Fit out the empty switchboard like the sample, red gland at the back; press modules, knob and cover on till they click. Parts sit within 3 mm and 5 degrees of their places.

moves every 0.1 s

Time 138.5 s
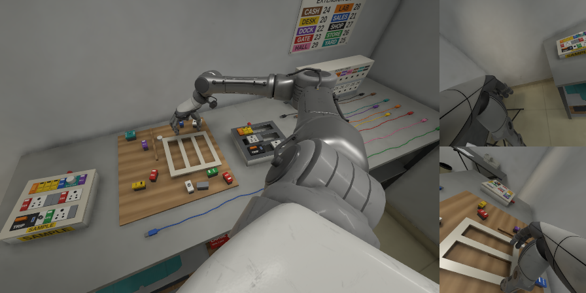C546 R459635405499600498401498488074t511506634i526596635m507596635r489543571e561570371 L342585172500600500580500440104t509510633i525388635m506387635r489387631e429493118 E448546

R445500510502520501500
R445501509502520500500
R445501509502520500500
R447502509502520500500
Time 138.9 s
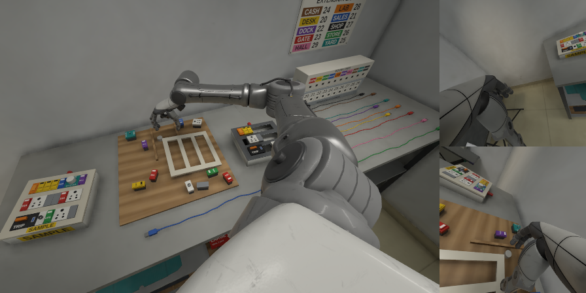C546 R436635409499600499401499516074t511506634i526596635m507596635r489543571e543579374 L342585172500600500580500440104t509510633i525388635m506387635r489387631e430493118 E447546

R450502509502520500500
R452503509502520500500
R454503509501520500500
R457503508501520500500
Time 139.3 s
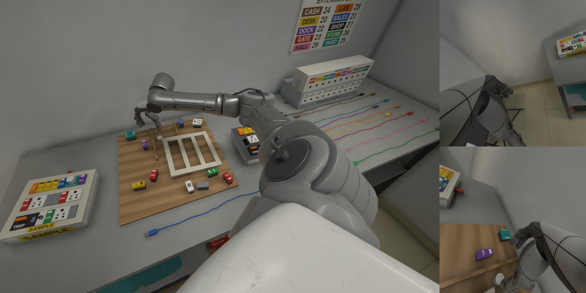C546 R416636413499600499410500543074t511506634i526596635m507596635r489543571e523587372 L343585172500600500580500440104t509510633i525388635m506387635r489387631e430493118 E448546

R460503507502520500500
R464504506502520500500
R468504506502520500500
R472504506502520500500
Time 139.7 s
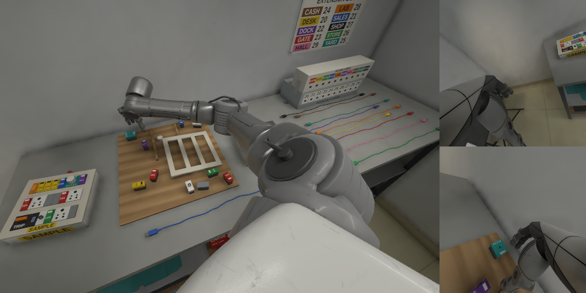C546 R401638416499600499425500567074t511506634i526596635m507596635r489543571e504591368 L343585172500600500580500440104t509510633i525388635m506387635r489387631e430493118 E448546

R476505505501520500500
R480506504501520500500
R484506503501520499500
R490505502501518499500
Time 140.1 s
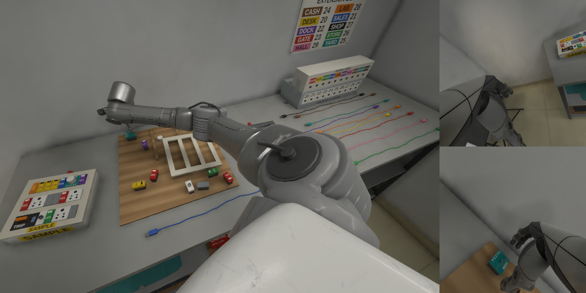C546 R392640417499600499447500585074t511506634i526596635m507596635r489543571e488592362 L343585172500600500580500440104t509510633i525388635m506387635r489387631e430492118 E448546

R495504502501516499500
R499503502501512500500
R501502500501508500500
hold
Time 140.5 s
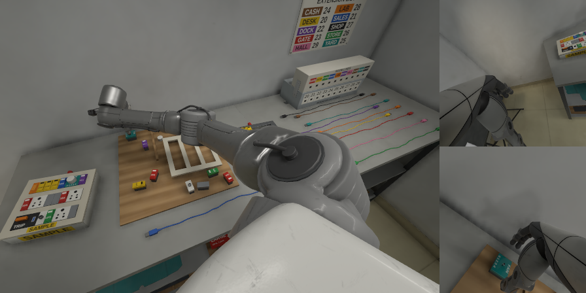C546 R390641418500600500463500593074t511506634i526596635m507596635r489543571e482592358 L343585172500600500580500440104t509510633i525388635m506387635r489387631e431492118 E448546

hold
R502500500
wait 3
R502499501
hold
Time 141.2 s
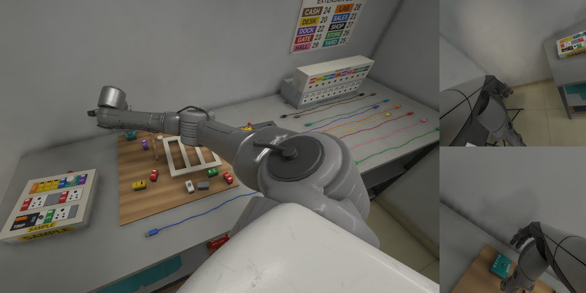C546 R390642418500600500464500593074t511506634i526596635m507596635r489543571e481592358 L343585172500600500580500440104t509510633i525388635m506387635r489387631e430493118 E448546

R502499501
hold
hold
R502509499t500503500i500496500m500496500
R502518498t501506500i500493500m500493500e496503497
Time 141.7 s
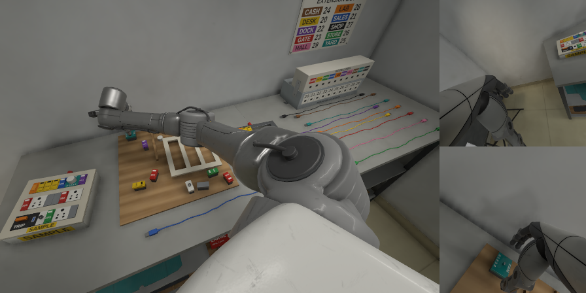C546 R390644418500600500464500593070t511507634i526594635m507594635r489543571e481592358 L343585172500600500580500440104t509510633i525388635m506387635r489387631e430493118 E448546

R502523498499500500500t501509500i500490500m500490500e495505494
R502519500t502510500i500490500m500490500e494504494
R502514499t502510500i500489500m500489500
R501508499t502510500i500495500m500495500
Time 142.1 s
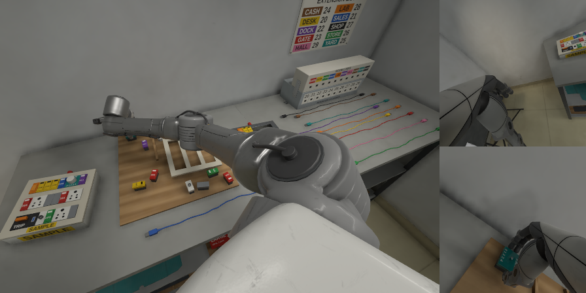C546 R390652418500600500464500593045t513519634i526580635m507581635r489543571e480594356 L343585172500600500580500440104t509510633i525388635m506387635r489387631e431493118 E448546

Rt500503500i500495500m500495500
Rt500498500i499499500m500499500
Rt500502499i499497499m500497499
R502500500t500509499i499496500m499496499r500500497
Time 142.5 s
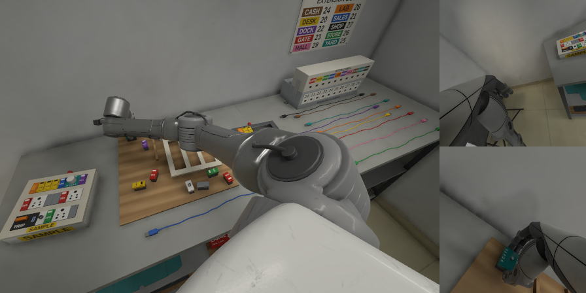C546 R390652418500600500464500593043t513520634i525579635m507579635r489543571e480595355 L343585172500600500580500440104t509510633i525388635m506387635r489387631e430493118 E448546

Rt501511498i500495499m499495498
Rt500510499r500500497
Rt500511499i500493499m500493499r500500497
Rt500511498r500500497
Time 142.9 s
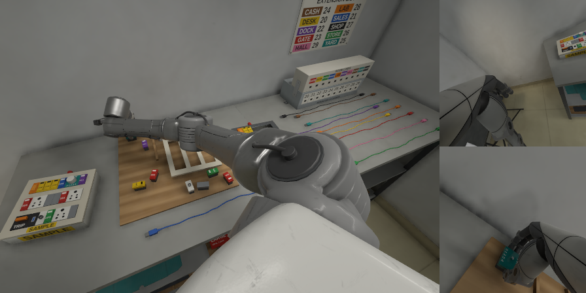C546 R390652418500600500464500593040t514521634i526577635m507578635r489544566e480595355 L343585172500600500580500440104t509510633i525388635m506387635r489387631e430493118 E448546

R501497500t500511498m500494499r500500497
R501489500t500511498i499494499r500501497
R502479500500499500500t500512498r500501497
R503471500500497500500t500512498r500501497
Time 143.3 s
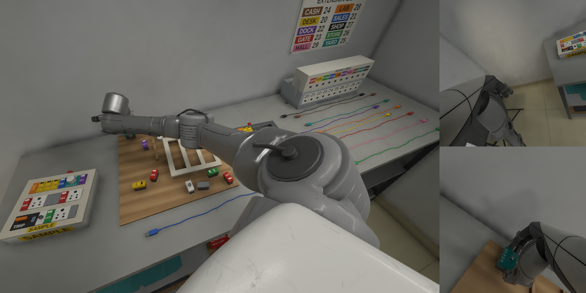C546 R390647418500600500463500593040t514521634i526577635m507577635r489545562e481594357 L343585172500600500580500440104t509510633i525388635m506387635r489387631e431493118 E448546

R506469500500493500500t500512498r500501498
R517474501500488500500t500512498r500501499
R530483502500484500500t500512498r500502499
R544488503500482500500t500512498
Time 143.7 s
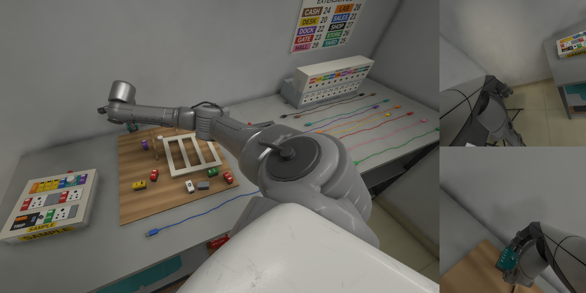C546 R398638418500600501447500585040t514521634i526577635m507577635r489546560e492592363 L343585172500600500580500440104t509510633i525388635m506387635r489387631e431493118 E448546

R553490503499482500500t500512498
R558492503499483500500t500512498e566494518
R558493503499485500500t500512498e564490514
R558494503499487500500t500512498e562488510
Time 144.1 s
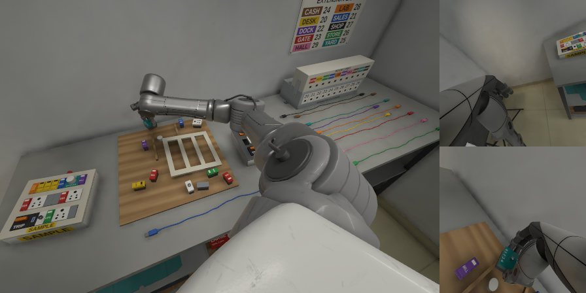C546 R420635419500600501429499571040t514521634i526577635m507577635r489547560e519590371 L343585172500600500580500440104t509510633i525388635m506387635r489387631e430493118 E448546

R558495503499488500500t500512498e559486506
R559496504499488500500t500512498
R559497504499489500500t500512498
R559498503499489500500t500512498
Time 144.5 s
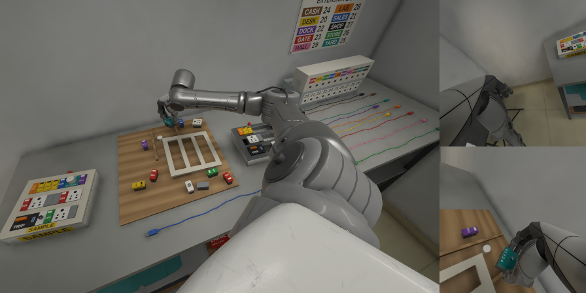C546 R443634421500600501419499558040t514521634i526577635m507577635r489547560e543584372 L342585172500600500580500440104t509510633i525388635m506387635r489387631e430493118 E448546

R559498503499489500500t500512498
R558497503499490500500t500512498
R558498503499490500500t499512498
R558498503499490500500t499512498
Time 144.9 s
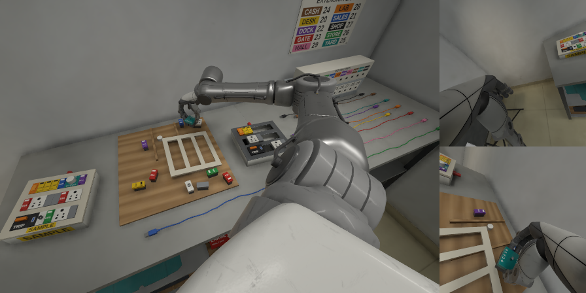C546 R466633422500600501411500545040t514521634i526577635m507577635r489547560e563573369 L342585172500600500580500440104t509510633i525388635m506387635r489387631e430493118 E448546

R558498503499490500500t499512498
R558498503499490500500t499512498
R559499503499490500500t499512498
R559500503499490499500t499512498
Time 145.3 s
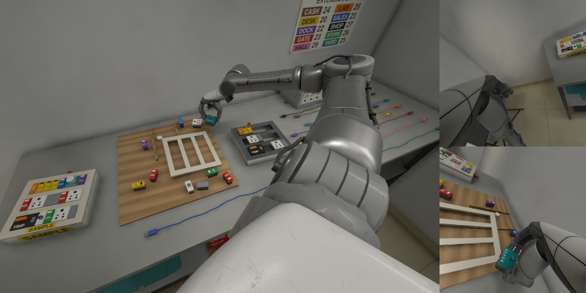C546 R489633423500600500405500532040t514521634i526577635m507577635r489547560e577558365 L342585172500600500580500440104t509510633i525388635m506387635r489387631e429493118 E448546

R559500503500490499500t499512498
R558500503500490500500t499512498
R558500503499489500500t499512498
R558500502499488500500t499512498
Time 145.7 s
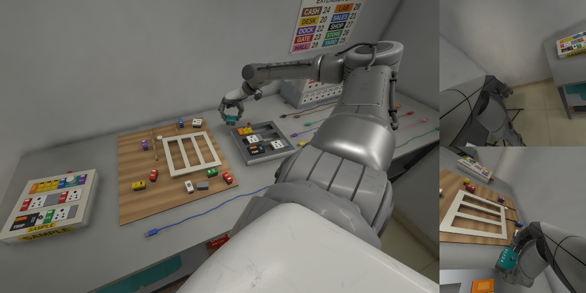C546 R512633425499600500401499517040t514521634i526577635m507577635r489547560e585549360 L342585172500600500580500440104t509510633i525388635m506387635r489387631e429493118 E448546

R559500503500488499500t499512498
R559501502500487499500t499512498e512507492
R559502502499486499500t499512498e509512493
R557504502499484500500t499512498e506519498
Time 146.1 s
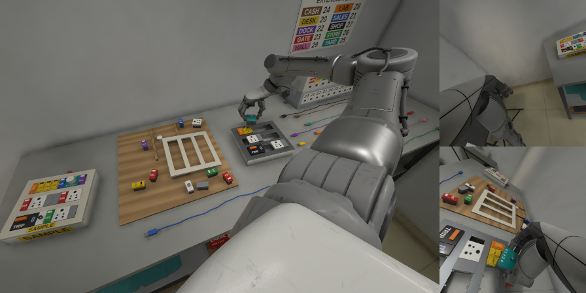C546 R535634426500600500400500498040t514521634i526577635m507577635r489547560e590551356 L342585172500600500580500440104t509510633i525388635m506387635r489387631e429493118 E448546

R553505502499483500500t499512498e500522500
R542506501499483499500t499512498
R528506500499485499500t499512498
R515504499500488499500t499512498
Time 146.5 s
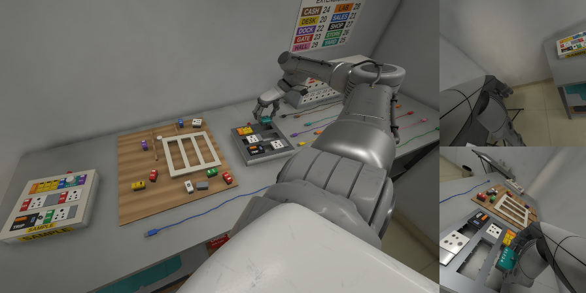C546 R550636427499600500403499475040t514521634i526577635m507577635r489547560e589559356 L342584172500600500580500440104t509510633i525388635m506387635r489387631e429493118 E448546

R506502499500492499500t499511498
R502500499t498511498
Rt498512498
Rt498512498
R501499498t498512498
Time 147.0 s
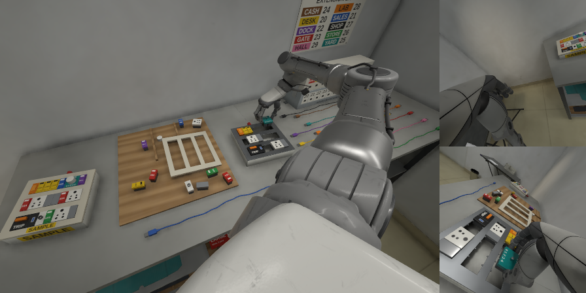C546 R551637427500600500404500471040t514521634i526577635m507577635r489547560e587562357 L342585172500600500580500440104t509510633i525388635m506387635r489387631e429493118 E448546

Rt498511498
R500500499t499514497i499493498m500493498
R499505499t499523495i499489498m500490497r500499501
R498511499t500526493i499487497m500488496
R498513499t500528493i498486497m500487496
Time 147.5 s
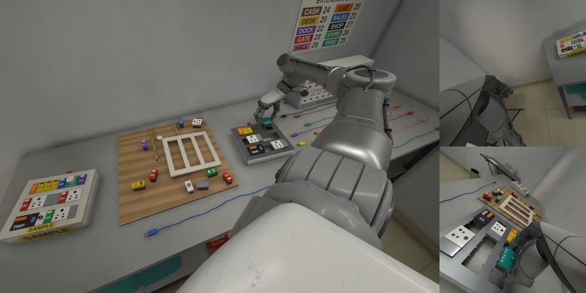C546 R550639427500600500404500471039t514522634i526577635m507577635r489546561e587564357 L342585172500600500580500440104t509510633i525388635m506387635r489387631e429493118 E448546

R498512500501501500500t500526493r500501499
R500511499t500525494
R500510499t499523494i499488497m499489496
R500509499t499521495i499489497m499490497
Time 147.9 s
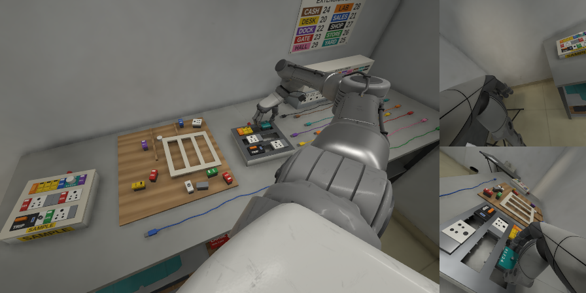C546 R550644427500600500404500472039t514522634i525577635m508577635r489547560e586567357 L342585172500600500580500440104t509510633i525388635m506387635r489387631e429493118 E448546

R501509499t499520496i499490498
Rt499520496m500491498
R501504499t499522495i499490498
Rt499522495
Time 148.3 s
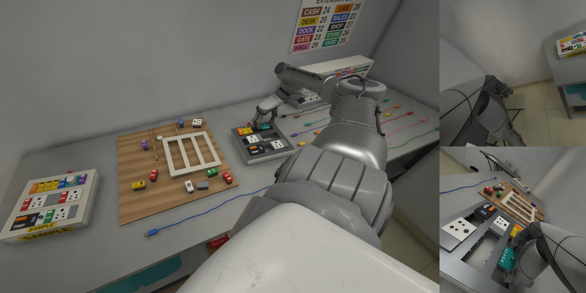C546 R550646428500600501404500472039t514521634i525576635m508577635r489547560e586569358 L342585172500600500580500440104t509510633i525388635m506387635r489387631e429493118 E448546

Rt499521496m499490497
Rt499516497i499492498m499492498
R502500499t500505499i500497499m500497499
R504498499t500499500i500501500m501500500
R504496500m500501500
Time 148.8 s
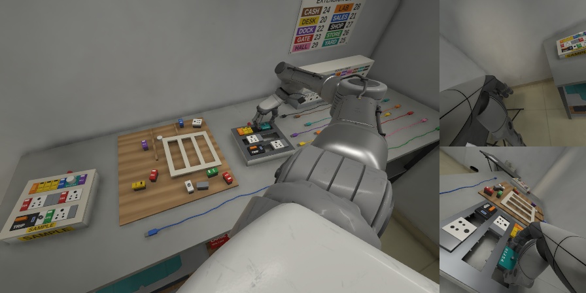C546 R550646428500600500404500472042t514520634i526579635m508579636r489547560e586569357 L342585172500600500580500440104t509510633i525388635m506387635r489387631e429493118 E448546

R503491499t500499500
R502478499499500502500t500499500i500499500m500500499
R500468498499500504500t499497500i500502500m500502500
R492474495498500508500t499494500i500507500m500507500r500498503e502489501
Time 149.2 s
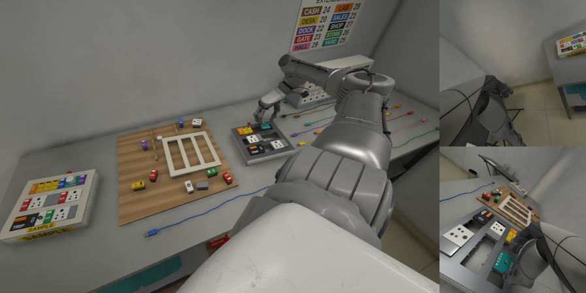C546 R550638427496600499404496472046t513518634i526580635m508581635r489547560e587565357 L342584172500600500580500440104t509510633i525388635m506387635r489387631e429493118 E448546

R482487491497500511500t499491500i500510500m500510500r500497507
R478498489496500511500t498490500i500511500m499511500r500497507
R480502490497500509500t498490500i500511500m499511500r500499506
R486503493t499494500r500500504
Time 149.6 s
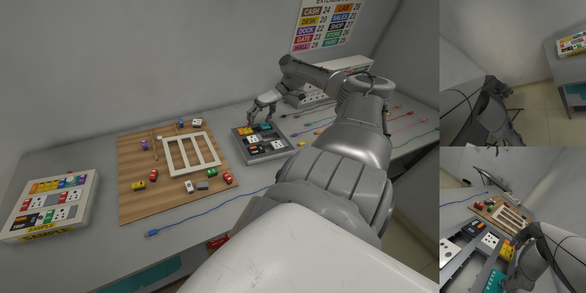C546 R541637424483598495406482472072t511506634i526594636m507595636r489544568e588566356 L342585172500600500580500440104t509510633i525388635m506387635r489387631e429493118 E448546

R493505495r500500503
R497507497500500501500r500500502
R499509498i500501500
R500510499
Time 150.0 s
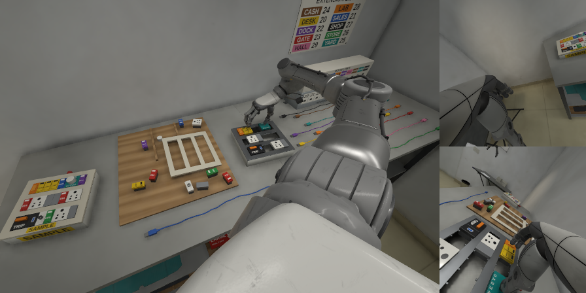C546 R540640423482598495406481472075t511505634i526596636m507597635r489544571e587569356 L342585172500600500580500440104t509510633i525388635m506387635r489387631e429493118 E448546

R501512499t500501500
R501515499
R501517498
R501515499
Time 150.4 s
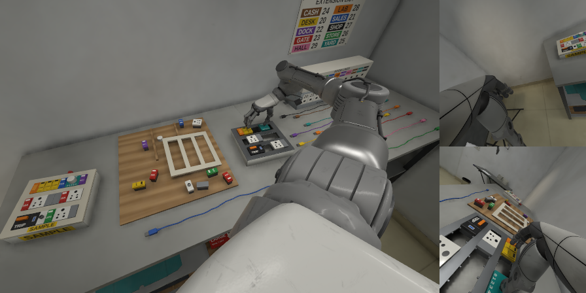C546 R540642424484599497405484472075t511505633i526597636m507597635r489544571e587571358 L342585173500600500580500440104t509510633i525388635m506387635r489387631e429493119 E448546

hold
R501513499
hold
R501511499t500501501
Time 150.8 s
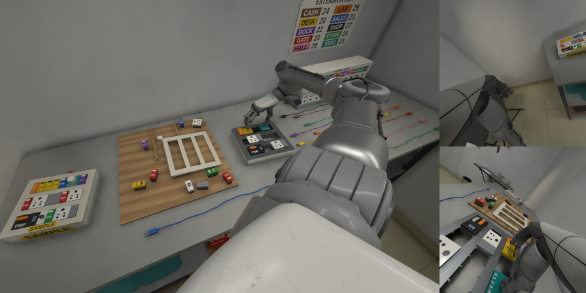C546 R540642424485599497405485472075t511505633i526597636m507597635r489544571e587570358 L342585173500600500580500440104t509510633i525388635m506387635r489387631e429493119 E448546

R501504499
R500496499498502503500
R496493499498507502500t500501501e508489496
R490490498499513501500
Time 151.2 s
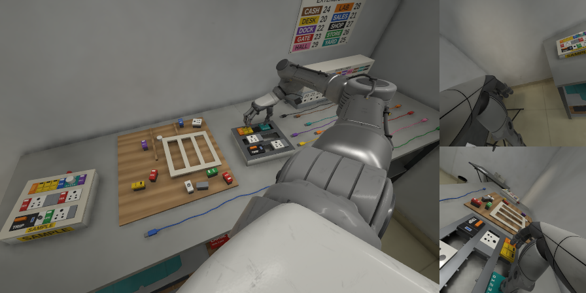C546 R539640423484599496404484478076t511504634i526597636m507597635r489544571e589567355 L342584172500600500580500440104t509510633i525388635m506387635r489387631e429493117 E448546

R478488497500517500500t500503501
R467489497501519499500t500501500
R456491497501519499500
R448492498500518499500t500499499e493471506
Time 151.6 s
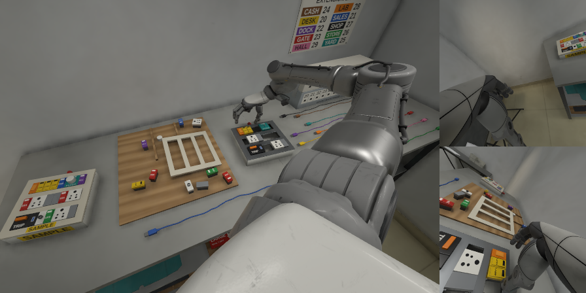C546 R524636423486599500401486504074t511506634i526597636m507597635r489544571e592558354 L342584172500600500580500440104t509510633i525388635m506387635r489387631e429493118 E448546

R444494499500517499500
R443495499501516498500
R444496498501515499500
R444495498501514499500
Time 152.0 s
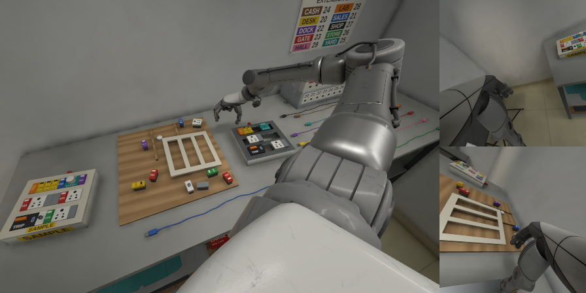C546 R502635423489599503404489526075t511506634i526597636m507597635r489544571e585548359 L342584172500600500580500440104t509510633i525388635m506387635r489387631e429493118 E448546

R444495499500514499500
R443495499500513500500
R442497498501512500500
R442498498501512500500
